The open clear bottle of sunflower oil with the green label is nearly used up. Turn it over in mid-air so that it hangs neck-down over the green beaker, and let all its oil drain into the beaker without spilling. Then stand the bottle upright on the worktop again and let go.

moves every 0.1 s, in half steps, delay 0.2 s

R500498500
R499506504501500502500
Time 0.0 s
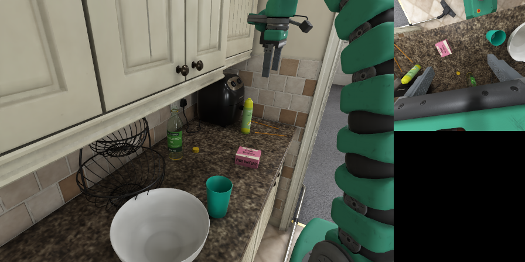C527 R562542439500600500450500413110e574482381

R495520509502498507500
R493538517507496512500
R488556526511494518500
R482572534514492525500
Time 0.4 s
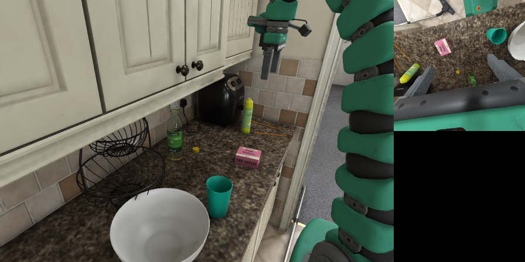C527 R561545440497600501451500413110e575483381

R475584543514492529500
R472592546516492532500
R468590545518490532500
R464590546518490532500
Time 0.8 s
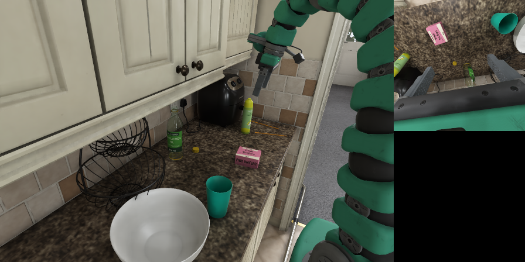C527 R557562448479597509456499410110e583488384

R457590546517492534500
R453586547517492534500
R447584545515492534500
R439580545515492536500
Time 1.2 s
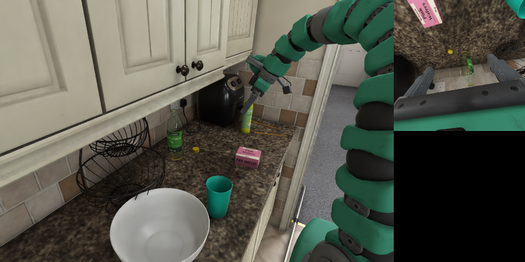C527 R548581458456588517462499407110e594501392

R435574545515490536500
R429568544515490536500
R421564541513492535500
R414558537513494535500
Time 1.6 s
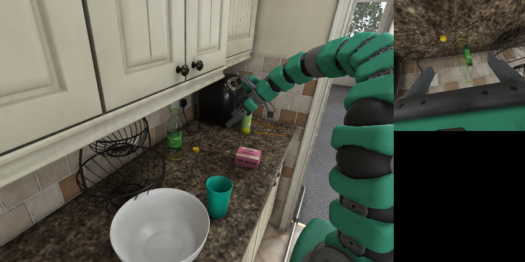C527 R535598468434573520470499405110e601521404

R407550533511494534500e455592547
R405540532511492534500e440568555
R404530530509494532500e431564549
R414516525508494529500e433562537
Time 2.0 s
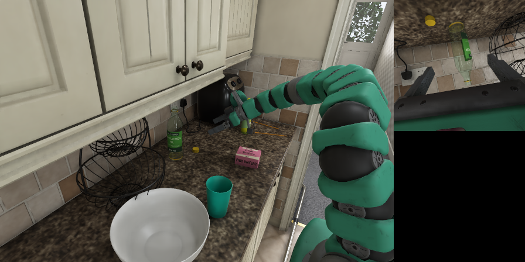C527 R516610475417552519477499403110e596544414

R424508517507496525500e439552530
R444502515507498519500e454536522
R458496507504498514500e468522516
R478494504503498509500
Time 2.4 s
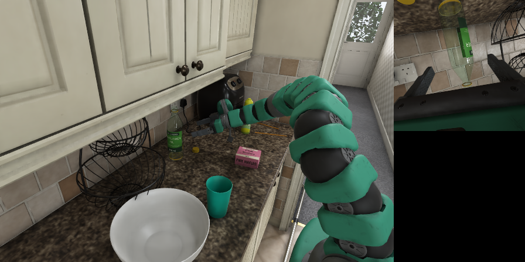C527 R498615480408534517482499402110e582556424

hold
R498496499
hold
hold
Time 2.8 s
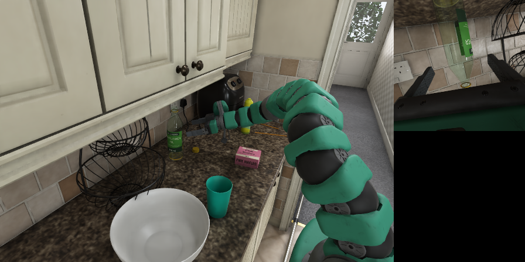C527 R494614481406529516483501401110e577559426

hold
hold
hold
R502496499
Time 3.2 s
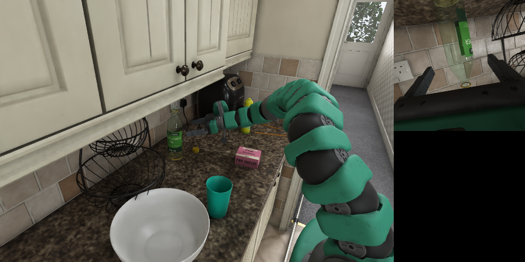C527 R494614481406529516483501401110e577559426

hold
hold
R500498500
R498498499499500502500
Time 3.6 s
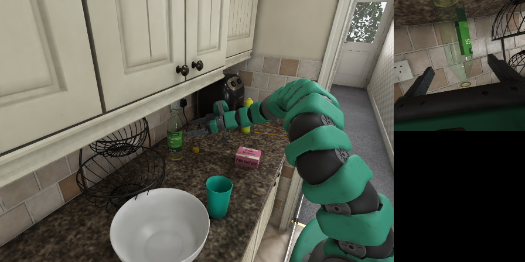C527 R494614481406529517483501401110e577559426

R491502502499500504500
R480508503502500509500e483522508
R467512505502500513500e471532512
R458510508503500518500e462540516
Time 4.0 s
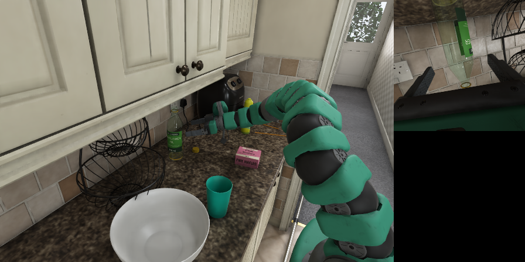C527 R493615481405527516483500401110e576560426

R448508508503500518500e454540516
R447508509504502516500
R452504509503502511500
R458504508502502507500
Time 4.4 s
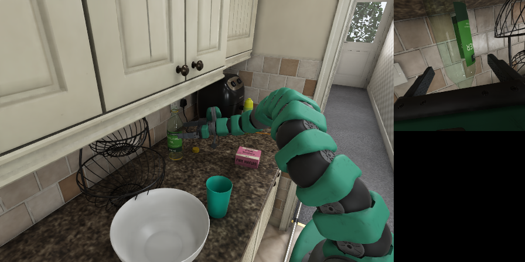C527 R483617483403516516483500401110e568568429

R465502504501500504500
R470500502
R480500503
R489498503
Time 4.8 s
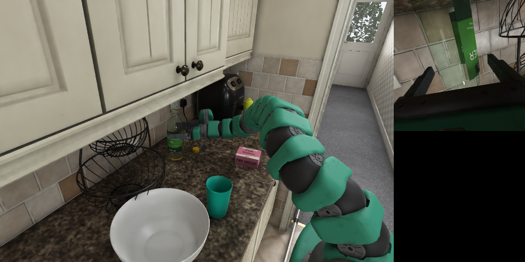C527 R474618484402511516484500401110e558574430

R496498501
hold
hold
R502498501500500500460
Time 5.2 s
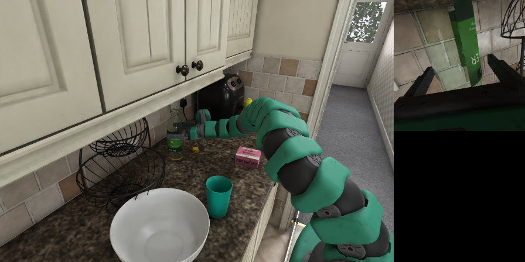C527 R471619485402511517483500401110e555575430

R500498500500500500460
R500496500500500500460
R501496498500500500478
hold
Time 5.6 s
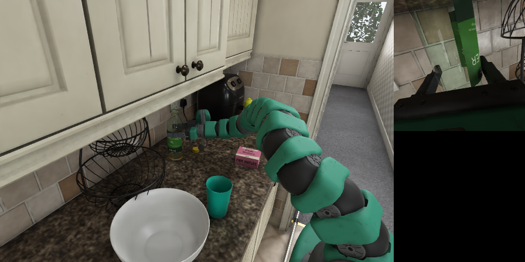C527 R471619485402511517483500401074e555575430

hold
hold
hold
hold
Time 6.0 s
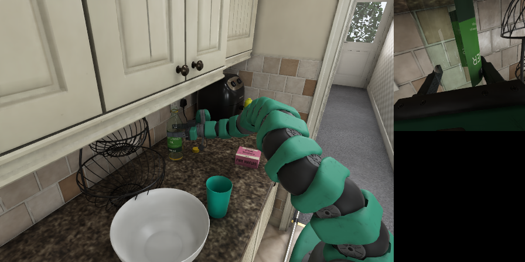C527 R471619485402511517483500401074e555575430

hold
R502486501
R502474501
R501464498
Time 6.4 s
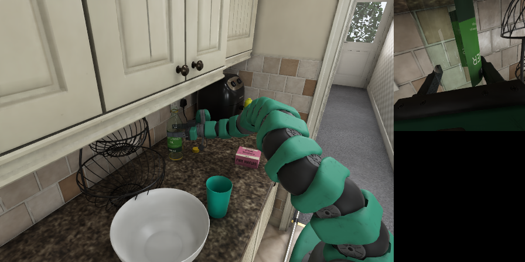C527 R471619485402511517483500401074e555575430

R501458498
R501460498
R500466500
R500482500
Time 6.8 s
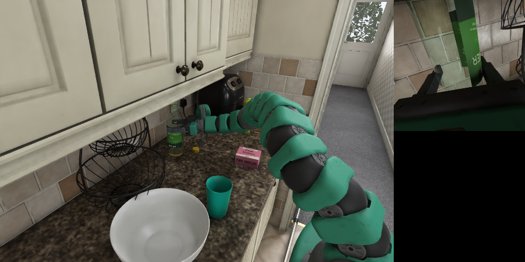C527 R471612485402511517483500401074e557570429

hold
R502498499
hold
R504496499499500502500
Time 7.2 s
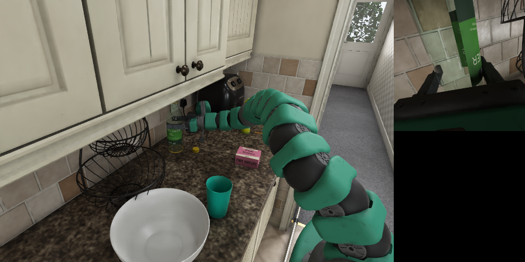C527 R471609485402511517483500401074e557567429

R519494493498498501500
R536492484493496502500
R558488471487494502500
R574484461482490503500e580474505
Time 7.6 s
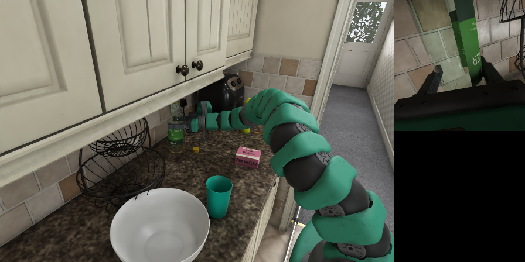C527 R474608484402511516484499401074e559567429

R588478455480486503500
R594478449477484501500
R592476442474482503500
R593472440474482503500
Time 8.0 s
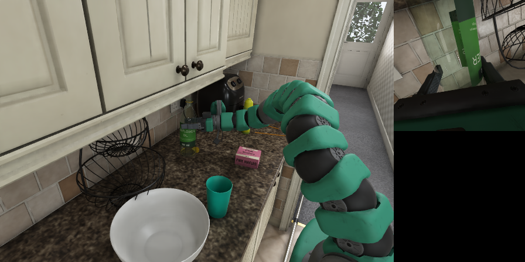C527 R490606476401511509489485402074e575562428

R590470437473482500500
R584466433473482500500
R579462430471482500500
R575458424469482499500
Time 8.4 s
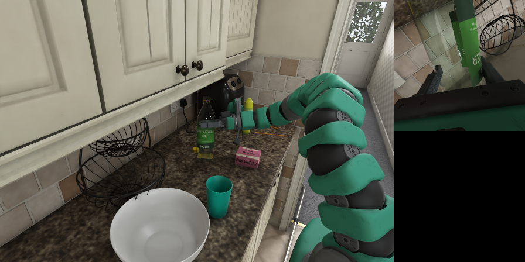C527 R508601463401510497500466406074e594556425

R572454419467482499500
R566454417468482497500
R557456413468482497500
R551458406468482497500
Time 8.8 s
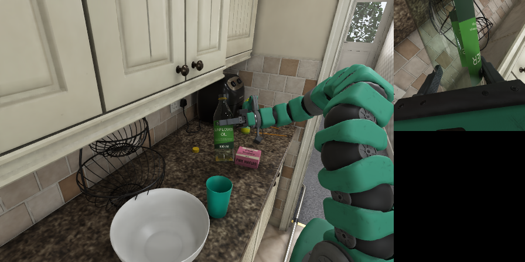C527 R524593447402509484508446416074e609548419

R544466400466482494500
R533474395467482492500e513456469
R525484393469482493500e504458472
R518496391469482493500
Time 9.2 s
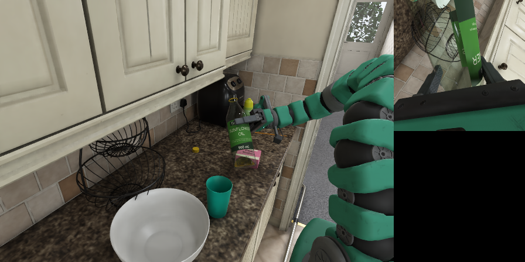C527 R533585427404507472514427433074e619540410

R509506392469484491500
R503516390472486490500
R498524393474486490500
R495534396474486490500e485514495
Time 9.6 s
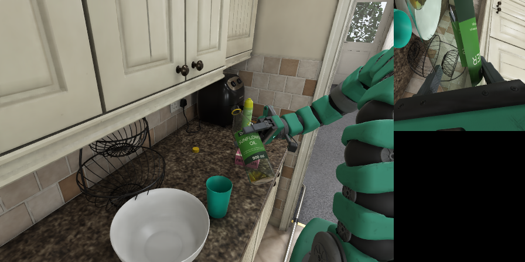C527 R536586404408505461515413452074e621535403

R490542401472486488500e477524506
R488548407472488488500e478534512
R488548413475488486500
R489548426477488487500
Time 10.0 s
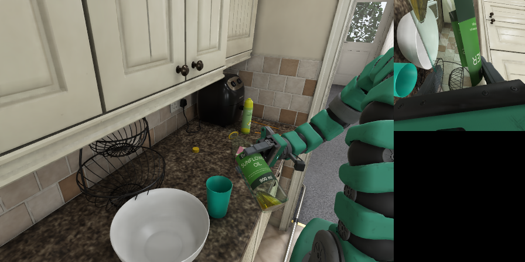C527 R534594382412502453512405472074e620539401

R491538445481490488500
R494526465486492492500
R499512483493496494500
hold
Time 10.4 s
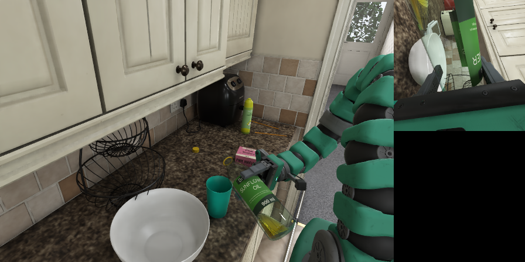C527 R531603369415501447507401488074e616549405

R501498498
hold
hold
hold
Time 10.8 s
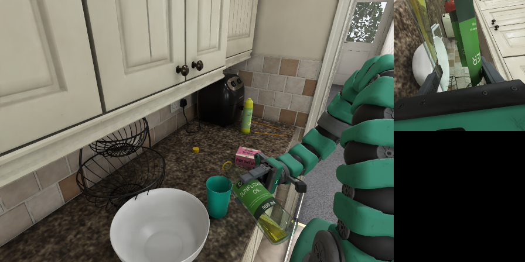C527 R531604367416501446505401490074e614550406

hold
R501502496491498495500
R504508495484494491500
R505510497478492489500
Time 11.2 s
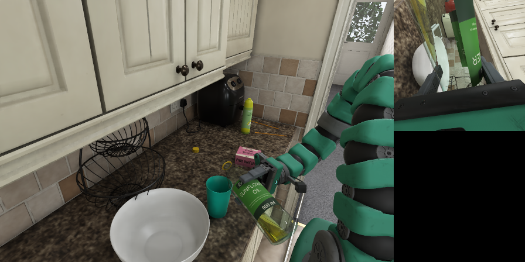C527 R531605367416501446505401491074e614550406

R507510498475492486500
R506504502473492486500
R505500504475492486500
R505494506477492485500
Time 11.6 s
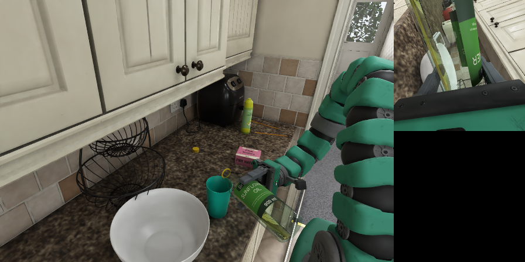C527 R532607367419499442496400508074e610552410

R505488506477494485500
R502484509477494487500e467484511
R501482511477494487500e464486510
R499478512479494487500e467484507
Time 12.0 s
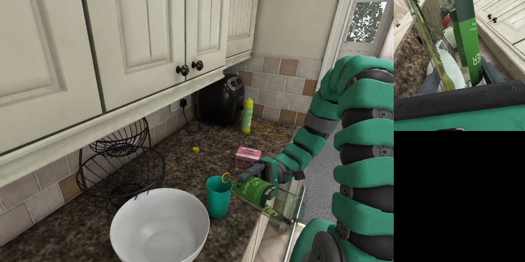C527 R533606368422498438484404524074e603550413

R499480512479496487500e469486506
R496478513475496484500e472488504
R494478515475494484500e484490506
R492476519474494482500e492492506
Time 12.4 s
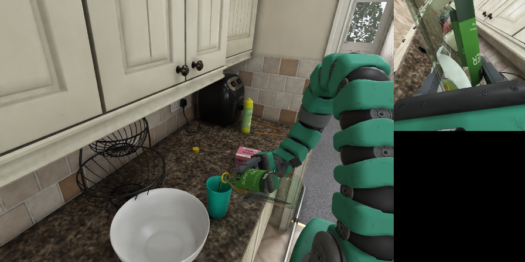C527 R533602371424496436473412538074e595546414

R489476524470494481500e498492508
R486476525471496479500e507496506
R484478527471496479500e513498506
R484480527471496477500e513500506
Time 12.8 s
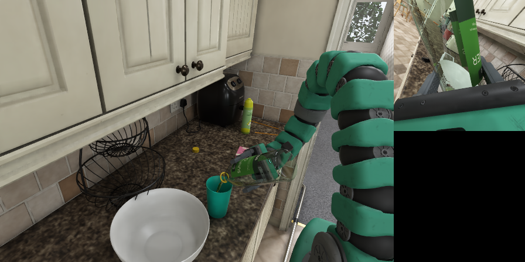C527 R531597375426493433458426553074e592543415

R481482530469496476500e515504506
R479482529471498477500e513506506
R476484531471498477500e508506507
R476486531472498475500e500506508
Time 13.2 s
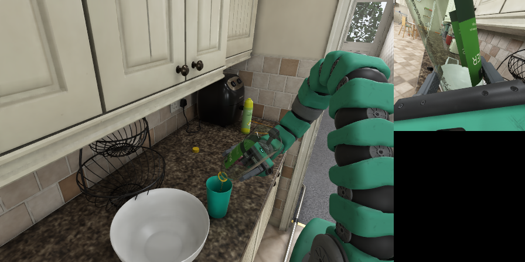C527 R527593381427491432445448565074e594543417

R474488530471500477500e495506509
R474490530471500477500e491504510
R474492530471500477500e488506511
R478492527475500478500e495506509
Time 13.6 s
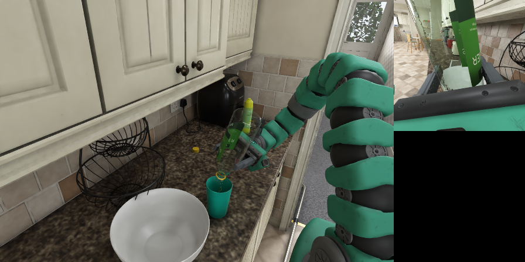C527 R522591388427490433437473573073e594544419

R481492522480500482500
R487496515485500487500
R491498510488502490500
R494496505
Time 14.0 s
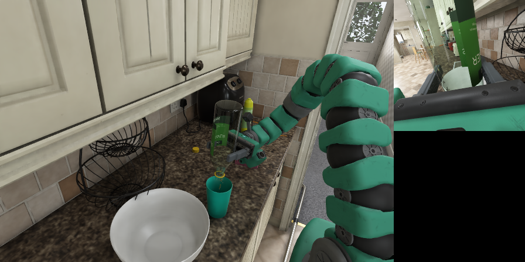C527 R517590394426490434434495575073e591545421

hold
hold
hold
hold
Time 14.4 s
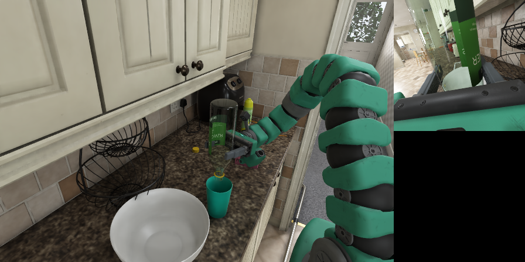C527 R516590395425490435435500576073e590544421

hold
hold
hold
hold
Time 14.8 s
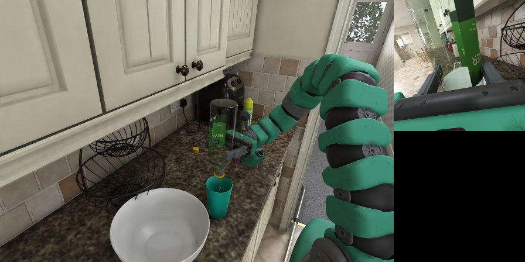C527 R516590394425490435435500576073e591544421

hold
hold
hold
hold
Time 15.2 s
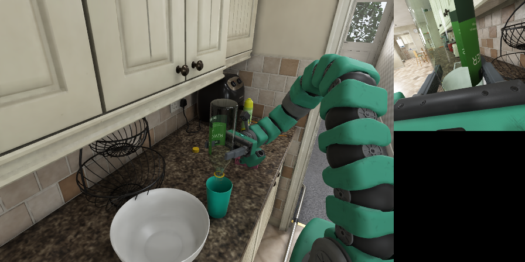C527 R516590394425490435435500576073e591544421

hold
hold
hold
hold
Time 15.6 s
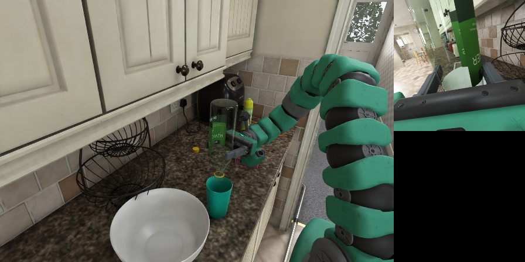C527 R516590394425490435435500576073e590544421

hold
hold
hold
hold
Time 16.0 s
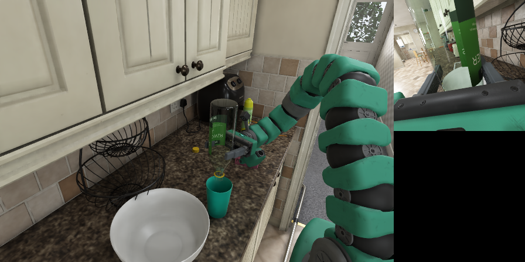C527 R516590394425490435435500576073e591544421

hold
hold
hold
hold
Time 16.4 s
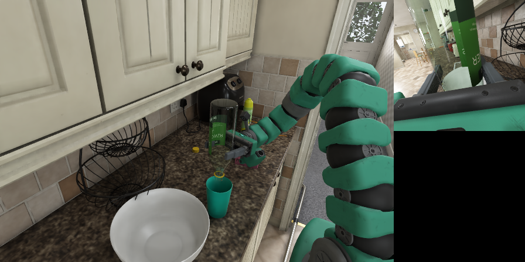C527 R516590394425490435435500576073e591544421

hold
hold
hold
hold
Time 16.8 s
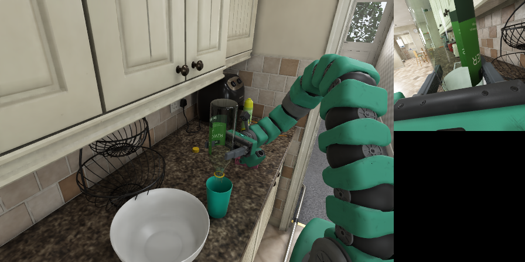C527 R516590394425490435435500576073e591544421

hold
hold
hold
hold
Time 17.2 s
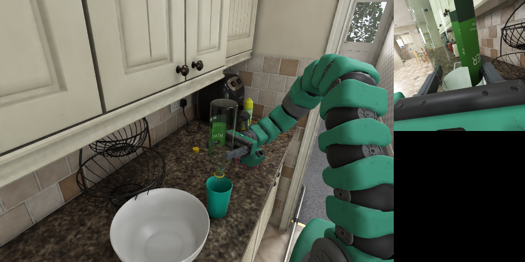C527 R516590394425490435435500576073e591544421

hold
hold
hold
hold
